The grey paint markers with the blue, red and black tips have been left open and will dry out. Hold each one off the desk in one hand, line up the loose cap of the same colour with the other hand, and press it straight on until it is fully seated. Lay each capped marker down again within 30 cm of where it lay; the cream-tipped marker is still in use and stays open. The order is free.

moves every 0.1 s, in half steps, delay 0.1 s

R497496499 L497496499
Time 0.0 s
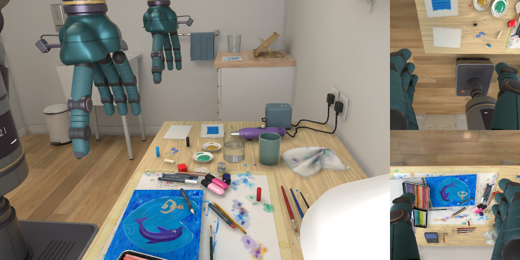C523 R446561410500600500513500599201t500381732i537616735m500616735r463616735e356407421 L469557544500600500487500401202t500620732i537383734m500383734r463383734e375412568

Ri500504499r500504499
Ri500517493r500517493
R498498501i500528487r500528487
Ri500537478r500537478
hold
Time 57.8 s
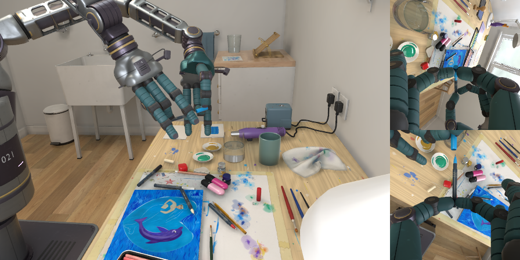C523 R475584468543590496544475414002t500483708i537623733m500513711r463624733e350444508 L506580487510556418518418446003t500519709i537367730m500487711r463376732e401488597

L498496496
Lt500489493i500491494m500517490r500498499
L499498494t500488492m500519489r500499500
Lt500487492
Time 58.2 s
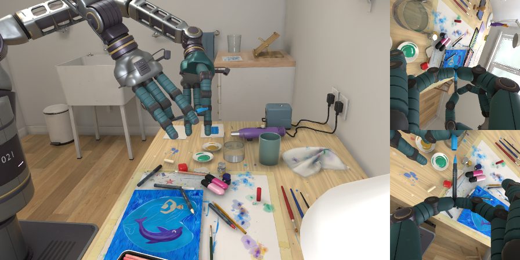C523 R475583468543590496544475414002t500483708i537623733m500513711r463624733e350444508 L506580486510556418518418446003t500519709i537366729m500487711r463376732e401489597

L495498494
L490496494r500501500
L484496490
L481498489
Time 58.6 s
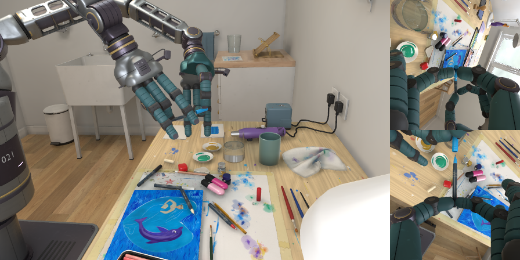C523 R475584468543590496544475414002t500483708i537623733m500513711r463624733e350444508 L505580485510556418518418446003t500519709i537365729m500488711r463376732e400488597

L476500488
L473500487
L472498485
L473498487
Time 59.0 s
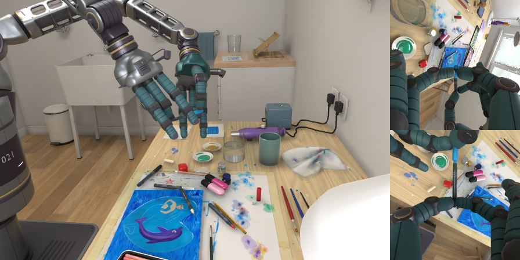C523 R475584468543590496544475414002t500483708i537623733m500513711r463624733e350444508 L500581483510556418518418446003t500519709i537365729m500488711r463376732e399486599

L482498491
L488498495
Ri500501499r500500499 L493498495
L490498494
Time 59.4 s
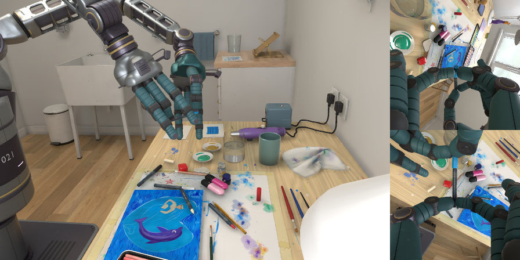C523 R475584468543590496544475414002t500483708i537623733m500513711r463624733e350444508 L497581482510556418518418446003t500519709i537365729m500488710r463376732e398485600

Rt500507496m500489494r500501499 L489498492
Rt500508495m500487492 L487496493
Rt500509494m500485491 L487498491
Rt500510493m500483490 L484498490
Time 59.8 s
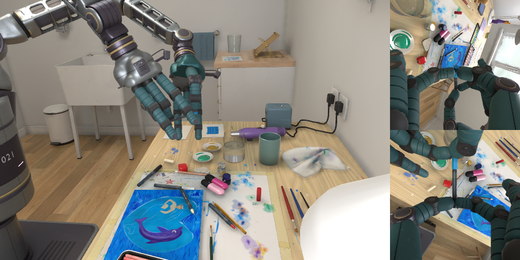C523 R475584468543590496544475414002t500483708i537624732m500513711r463624732e350444508 L497581481510556418518418446003t500519709i537365729m500488710r463376732e398484600

Rt500511493m500482489 L483498488
L484498490
L487498491
L489498492
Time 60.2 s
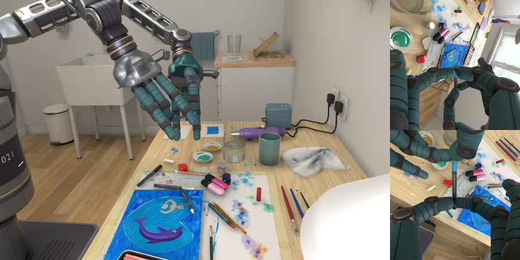C523 R475584468543590496544475414002t500483708i537624732m500513711r463625732e350444508 L495581480510556418518418446003t500519709i537365729m500488710r463376732e397484600

hold
hold
L496498497
L502496499
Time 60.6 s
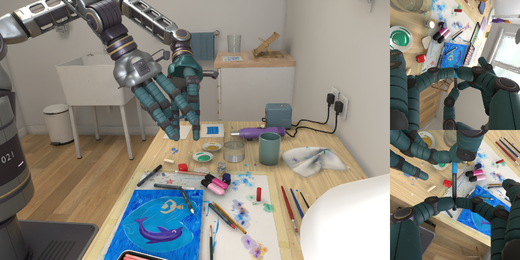C523 R475584468543590496544475414002t500483708i537624732m500513711r463625732e350444508 L495581480510556418518418446003t500519709i537365729m500488710r463376732e397484600

L504496500
R500496500 L504496500500500500500
hold
hold
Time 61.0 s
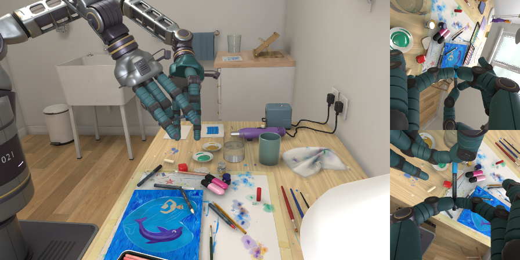C523 R476583468543590496544475414002t500483708i537624732m500513711r463625732e350445508 L496581481509556418518418446003t500519709i537365729m500488711r463376732e398485599

R495496498500498500500
hold
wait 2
L497496499t500490493i500494496m500515492
L496496497t500496498i500498499m500505498
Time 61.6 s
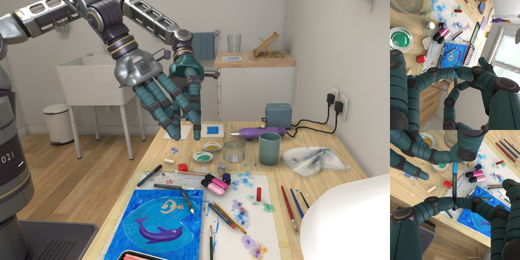C523 R475583468543590496545475414002t500483708i537624732m500513711r463625732e350444508 L496581481510556418518418446003t500519709i537365729m500488711r463376732e398484600

L497496499t500501500i500499500m500499500
L504490507t500502500
R497498499500500500500 L513484520503502496500t500503500m500498500
R498504496500504500500i500499500m500485492r500499501 L523478531507508492500t500504500i500501501m500497500
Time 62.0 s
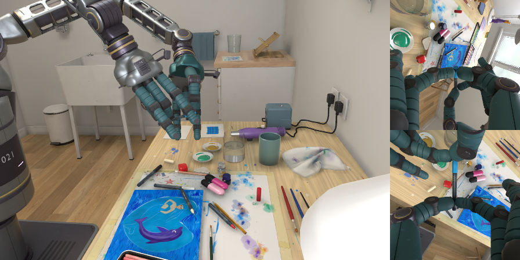C523 R475584468543590496545475414001t500483708i537624732m500513711r463625732e350444508 L497580483510557418517418445005t500520709i537365729m500486711r463376732e397484600

R496514493501510502500t500508495i500498501m500490495r500497501 L524476535513516487500t500505500i500490494m500493500r500487494e511500481
R495536485500524504500t500506496m500492496 L519480529522526478500t500509499i500483488m500489500r500478488
R493558477498536505500t500507495i500500501m500489494r500499500 L508486525526532471500t500506499i500487491r500478488
R492576475499546507500t500508495i500501500m500487493e534612577 L497490521529534469500i500483487r500479486
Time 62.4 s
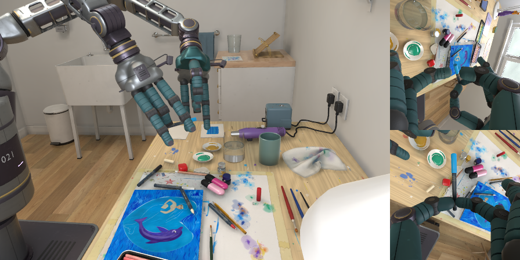C523 R474591466539592490531476408001t500483708i537623733m500513711r463622733e353453515 L501577489506566425495425434022t500527708i537355723m500477711r463357722e398481595

R492582471499550507500t500509494m500485492r500502499e537624573 L492496524531532469500i500486490r500482487
R489586470499552507500t500510493m500484490e541632562 L488498522531532469500r500485488
R490586467496550506500t500511493m500482489 L487498522529532469500i500494494r500490492
R491586469496546504500 L487500522530534471500i500493494
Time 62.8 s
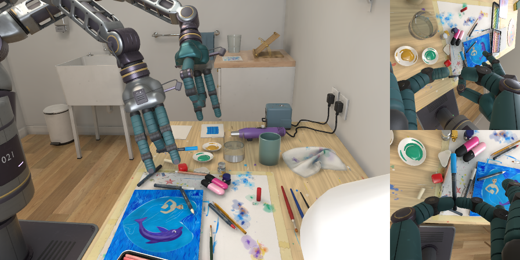C523 R472609459526594477496477403001t500483708i537624733m500513712r463623732e361479528 L500578495507578438463445425025t500529708i537343713m500475711r463339709e396472591

R491582469497540504500t500512493m500481489 L485500523530534471500i500493494
R494568474500526500500 L485498523532532470500
R495550480500514500500 L482498522532532470500
R495528491e518532495 L482500522530532471500
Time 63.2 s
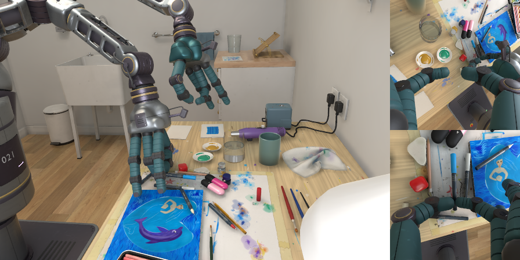C523 R471625454518594470475475406001t500484708i537624733m500513712r463624732e368495530 L497579501513588454436472429025t500529708i537336707m500475711r463336707e392462588

R496516497e512520496 L485500523530532471500
R497504499e507508496 L486502525528530472500
R497500499t500509495i500499500m500484491r500499501e507508496 L486498521527528473500
R497500499t500510494m500483490 L488500515521520480500
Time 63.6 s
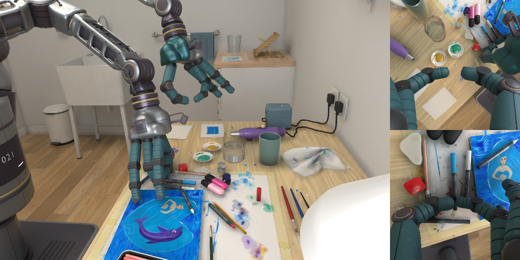C523 R471627454518594470475475407001t500484708i537623733m500513712r463625732e368497530 L495580507524592467418501443025t500529708i537336707m500475711r463336707e386453585

Rt500511493i500500499m500482489r500499501 L491498509514512488500
Rt500512493m500480488 L495498503507506496500
Ri500501500
Ri500501500
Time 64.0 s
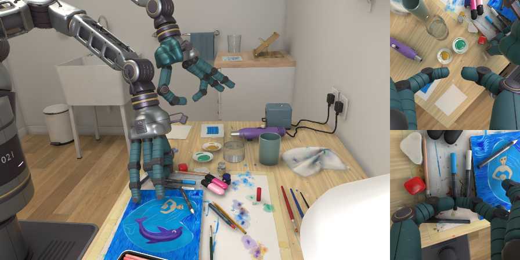C523 R471627454518594470475474407001t500484708i537623732m500513712r463625732e368497531 L494580508527592472415509448025t500529708i537336707m500475711r463336707e384450584

hold
R497496499499498498500
hold
hold
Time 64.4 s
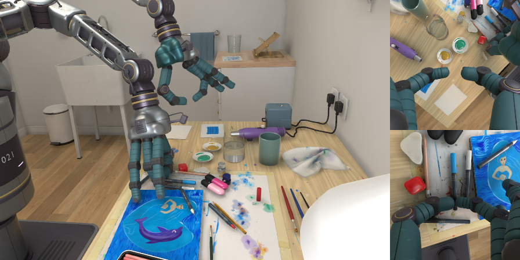C523 R471627454518593469476474407001t500484708i537624732m500513712r463624732e367498531 L494580508527592472415509448025t500529708i537336707m500475711r463336707e384451584

hold
R499498498
R499498498503502501500t500508495m500486492
Rt500502499m500497498r500499500
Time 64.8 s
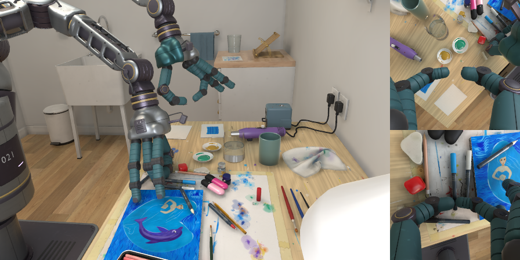C523 R471627454518593469475474407001t500484708i537624732m500514712r463625732e367497531 L494580508527592472415509448025t500529708i537336707m500475711r463336707e384451584

Rt500499500m500501500r500499500
Rt500498500m500502500r500499500
Rt500497500m500503500r500500501
Rt500496500m500503500
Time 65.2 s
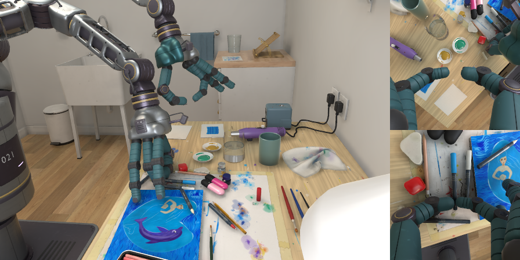C523 R471627454518594470475474407004t500483708i537624732m500515712r463625732e368497530 L494580508527592472415509448025t500529708i537336707m500475711r463336707e384450584

Rt500493500i500511495m500507499r500508496
Rt500492500i500522488m500505499r500520489
Ri500522488m500503499r500524486
Rt500494501i500521486r500523485
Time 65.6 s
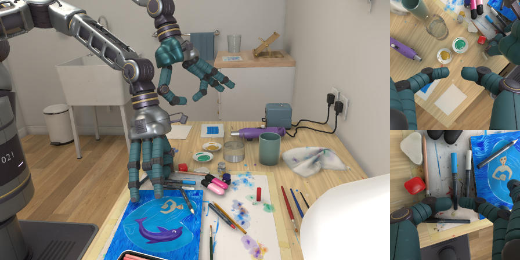C523 R471627454518594470475475406016t500476707i537642723m500521711r463642723e368497530 L494580508527592472415509448025t500529708i537336707m500475711r463336707e384451584

Ri500518487r500520485
R499496498i500516488r500515488
R498492496503502501500t500498502
R498480496i500506495
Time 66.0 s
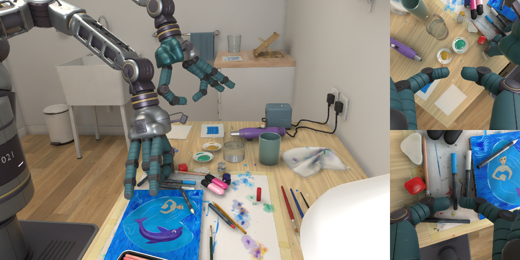C523 R471626454518594471475476406019t500473708i537662709m500520711r463662708e368496530 L494580508527592472415509448025t500529708i537336707m500475711r463336707e384451584

R500462496501500497500t500497500m500505499
R507438496498500492500t500499500r500501499
R514424493495500487500e474480515
R524418490492500479500m500502500
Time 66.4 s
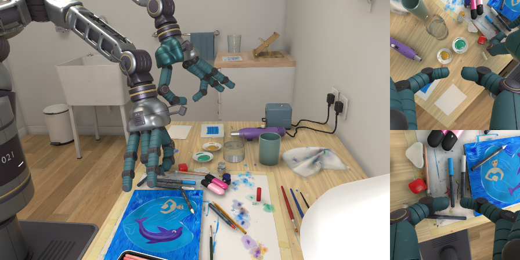C523 R473616453523593470473476407025t500472708i537664707m500525710r463663707e364490531 L494580508527592472415509448025t500529708i537336707m500475711r463336707e384451584

R536424482491500473500
R556442474490502471500
R572468466489502470500
R587490463489500470500e525540496
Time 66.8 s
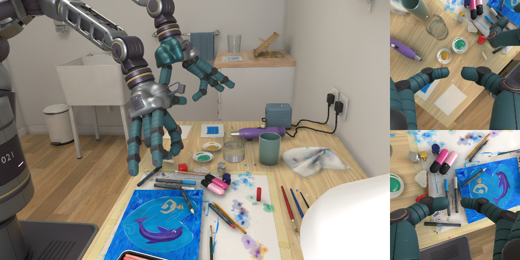C523 R484604448539585465468476408025t500472708i537664707m500525710r463664707e361488532 L494580508527592472415509448025t500529708i537336707m500475711r463336707e384451584

R592498460488500468500
R595500457490500467500
R595500458489500465500
R595500458489498465500e549524459
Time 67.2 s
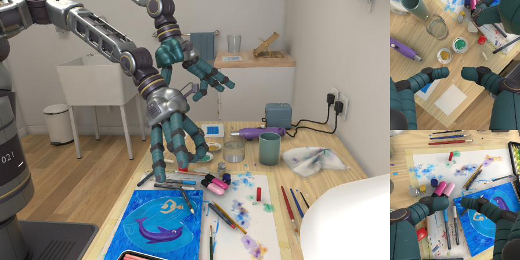C523 R505604439555572459462477410025t500472708i537664707m500525710r463664707e369496528 L494580508527592472415509448025t500529708i537336707m500475711r463336707e384450584

R589502464490498467500e553508446
R564502472494498474500e549480437
R537506477495500482500e550442417
R529500487497500486500e551418393
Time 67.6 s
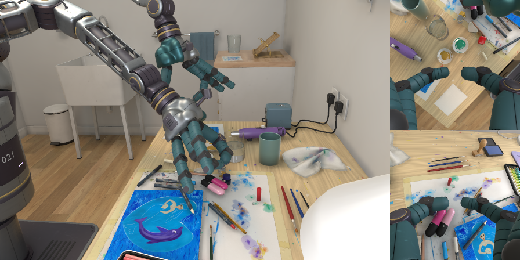C523 R519605432566560455459478412025t500472708i537664707m500525710r463664707e378493518 L494581508527592472415509448025t500529708i537336707m500475711r463336707e384450584

R538494494500498487500e545448408
R539494498500496487500e537480432
R533506490499498489500e536504443
R544518485496498484500
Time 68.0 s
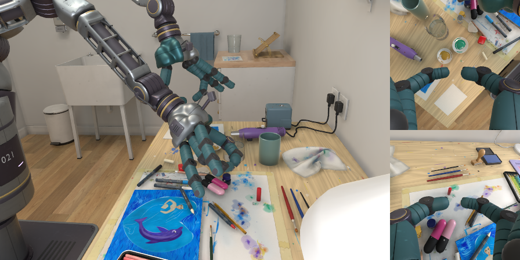C523 R527605431571553454457480412025t500472708i537664707m500525710r463664707e385487505 L494580508527592472415509448025t500529708i537336707m500475711r463336707e384450584

R548534476497500481500
R539538480498498483500
R523528488499498489500
R507512496
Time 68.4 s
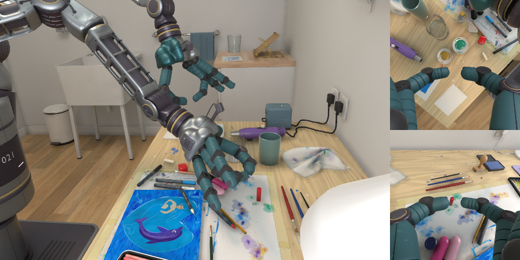C523 R535611427576544452455482413025t500472708i537664706m500525710r463664707e392496498 L494581508527592472415509448025t500529708i537336707m500475711r463336707e384450584

R500504500
hold
hold
hold
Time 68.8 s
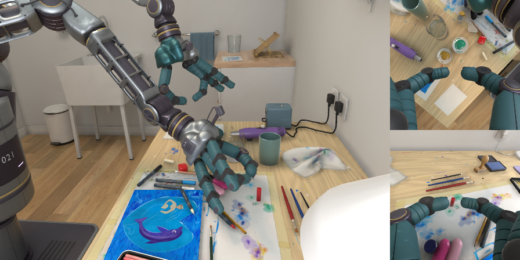C523 R535612427576544452455482412025t500472708i537664707m500525710r463664707e392497497 L494580508527592472415509448025t500529708i537336707m500475711r463336707e384450584

hold
R500504496 Lt500496500m500504500
R505514493 Lt500495500m500506500
R510528488497500499500 Lt500495500
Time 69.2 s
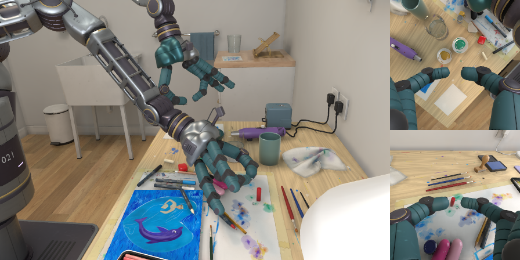C523 R536614427576544452455482412025t500472708i537664707m500525710r463664707e393498496 L494580508527592472415509448020t500526708i537336707m500478711r463336707e384450584

R514534488e516560496 Lt500501500m500501499
R512532489 Lt500499499i500501501m500503498r500502501
R511522490t500504499m500498500 Lt500499500i500500499m500501500r500499500
R505510493500500500500t500506499m500495500 Lt500499499i500501500m500502499r500499500
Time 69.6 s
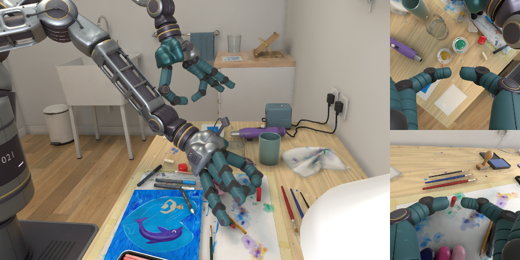C523 R539621424576543452455481413025t500472708i537664707m500525710r463664707e395507496 L494581508527592472415509448015t500525708i537336707m500481710r463338708e384450584

R502504495 Lt500497499i500504503m500506498r500505505
Rt500504500m500495500 Lt500498500i500496496m500499500r500501500
Rt500503500m500495500 Lt500498500i500494494m500501500r500501501
Lt500499501i500493494m500497502r500494494
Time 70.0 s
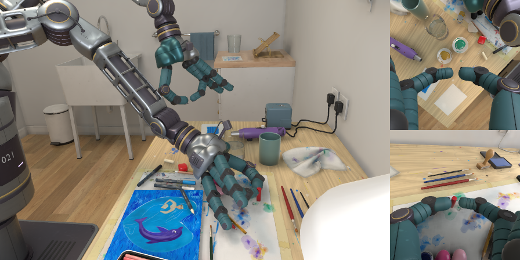C523 R540622424576543452455481413013t500478708i537664707m500519710r463664707e396508495 L494580508527592472415509448012t500522707i537343713m500483709r463342712e384450584

Rt500503500m500495500 Li500493494m500498501r500494494
Rt500504500m500495500 Lr500495495
Li500494494r500494494
Rt500504500m500495500 Li500496496r500494494
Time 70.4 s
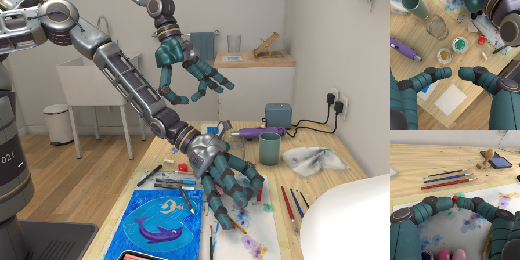C523 R540622424576543452455481413004t500481708i537664707m500514710r463664707e396508495 L494580508527592472415509448013t500522708i537339709m500481710r463341711e384450584

R497494499t500499500m500495500 Li500496496r500494494
R497486499t500501499i500499501m500497499r500499501 Li500496496
R496474500t500503497i500492507m500494496r500493506 L498496496i500494494r500494494
R490448498508500503500t500507495i500490508m500491493r500490508 L500498491
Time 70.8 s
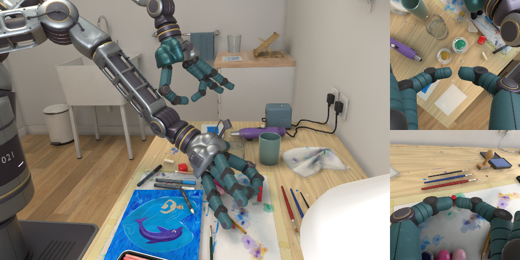C523 R540620424576543452455481413003t500480708i537663708m500512711r463662708e395506495 L494581508527592472415509448013t500522708i537341711m500481710r463341712e384450584

R486428494518502504500i500490508r500490508e490420480 L500500482i500494494
R481424471529504508500t500508496i500490508m500489494r500490508e493402454 L502506461
R476438449535504511500i500490507r500490507e498398420 L508512440i500494494r500494494
R475450428538504512500i500489507r500489507e501398383 L510518427
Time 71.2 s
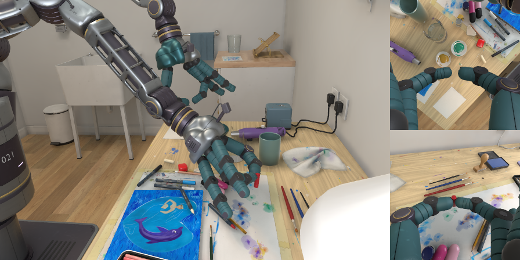C523 R536607420573554458454494411003t500481708i537650718m500513711r463650718e394486486 L496582501526592471415508448013t500522708i537340711m500481710r463342712e388452579

R474460421538504512500i500489507r500489507e500404354 L513518424
R472464418540504513500i500489507r500489507e495416339 L512518422r500493494
R472460413542504512500i500489506r500489506 L515518414r500493494
R469458404546504515500i500489506m500488493r500489506 L514520408
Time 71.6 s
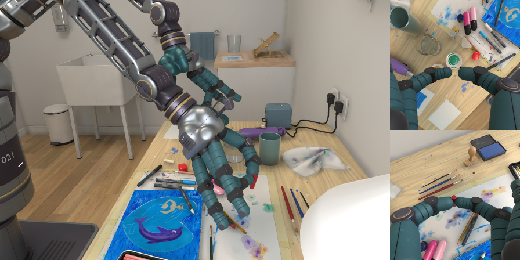C523 R531601405567569472450513414003t500481708i537636727m500513711r463636726e392467456 L499587485526592472415508448013t500522708i537340711m500481710r463339709e395457568

R468454397547502514500i500491504r500489505e473460305 L515522401
R468452393550502515500i500492504r500491504e470482322 L516524395
R467452396552502514500e474506338 L519526396
R468454393552502514500e480528355 L519526396
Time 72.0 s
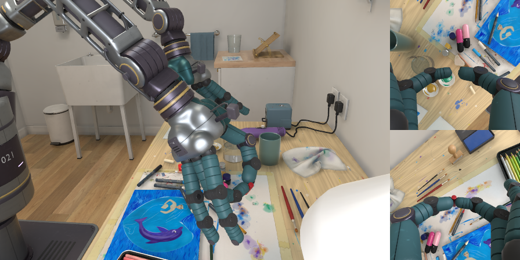C523 R525593385558581494444535425003t500481708i537626732m500513711r463625731e386460423 L503593464525593472415508448013t500522708i537340711m500481710r463336707e403464553

R470460405546502510500 L518526394
R475466425536500509500 L518524394
R484478454522500504500 L517526397e523558417
R493488481512500501500 L520524398497498495500e521562418
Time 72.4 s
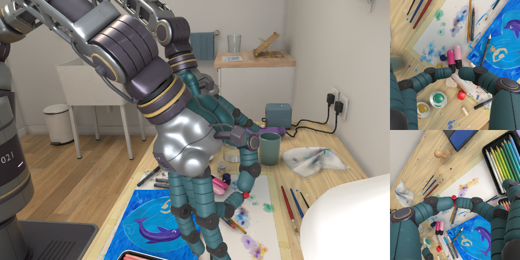C523 R519587369552584515440548436003t500481708i537625732m500513711r463624732e383466404 L507599441525593472415507448013t500522708i537340711m500481710r463336707e408474535

R497494499 L518526399
L520524398
R498496501 L516534404497500495500
L516544413
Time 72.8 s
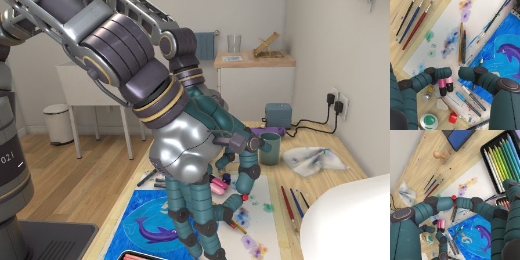C523 R519587368553583516440550437003t500481708i537625732m500513711r463624732e383466402 L511605420525593472415507448013t500522708i537340711m500481710r463336707e411488516

L514560430
R497494504 L510572445
L506566463
L503548476
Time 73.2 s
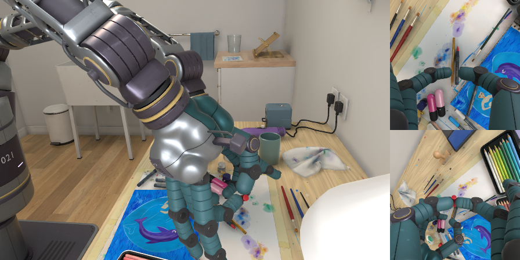C523 R519587368553583516440550437003t500481708i537625732m500513711r463624732e383466403 L514620408525593472415507448013t500522708i537341711m500481710r463336707e411505503

L504522489
L501508497
R499496503
L497494504
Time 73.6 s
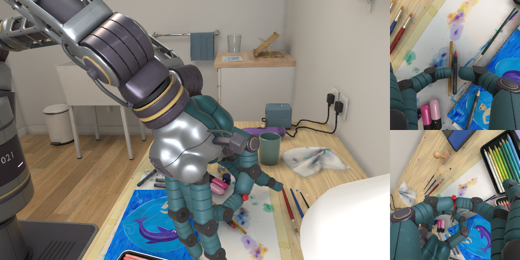C523 R519587368553583516440550437003t500481708i537625732m500513711r463624732e383466403 L514623406527592471415508448013t500522708i537341711m500481710r463336707e411507501

hold
hold
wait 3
R496494506 L498496505
R497494508
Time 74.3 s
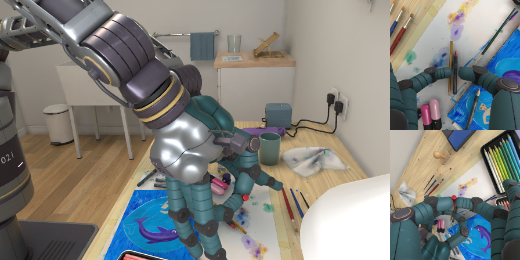C523 R519587369553584516440550437003t500481708i537625732m500513711r463624732e383466403 L514623406527592471415508448013t500522708i537341711m500481710r463336707e411507502

L498496505
hold
hold
hold
L495496503499502498500
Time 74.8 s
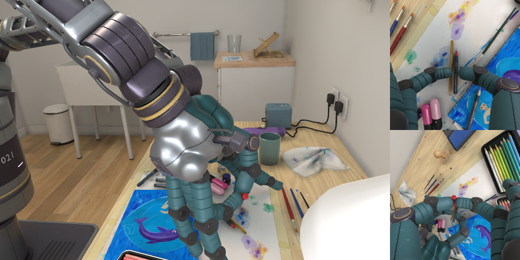C523 R519587369553584516440550437003t500481708i537625732m500513711r463624732e383466403 L515623406527592471415508448013t500522708i537341711m500481710r463336707e412507502

L492498502499504498500
L493504504
L495510503500502500500
L497512504
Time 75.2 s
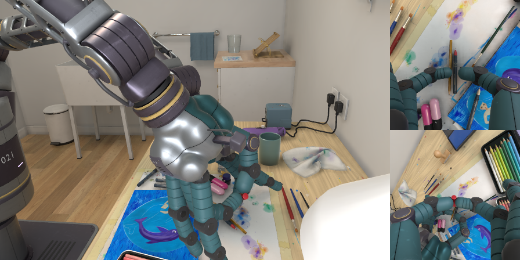C523 R519587369553584516440550437003t500481708i537625732m500513711r463624732e383466403 L514624406527592471414509449013t500522708i537341711m500481710r463336707e412506503

L498512501
L497508504
L497508504
L501506506t500501500
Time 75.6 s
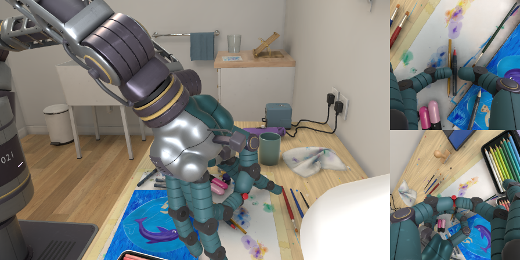C523 R519587369553584516440550437003t500481708i537625732m500513711r463624732e383466403 L514626406527592470414508449012t500521708i537341711m500481710r463336707e412508503

L505504509
L508502512
L511500512502500495500
L510500511504500491500m500497502
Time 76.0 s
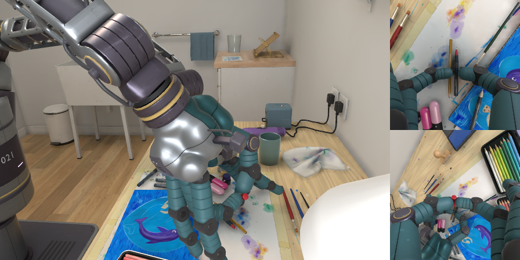C523 R519587369553584516440550437003t500481708i537625732m500513711r463624732e383466403 L515626407527592470414509450011t500522708i537341711m500483709r463336707e412509503

L506500508507500487500m500497503
L501500506509500487500m500496503
L498500505507500487500m500496504
L497502504504500491500m500496503
